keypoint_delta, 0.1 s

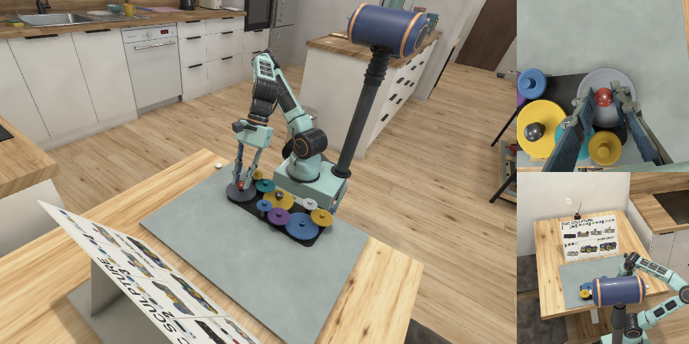R -6 537 646, -18 91 -37, -89 1 45, 26. Base. Camera 1372, 5 61 79, 100 -9 0

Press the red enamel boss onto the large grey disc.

R499509500478500512525500488
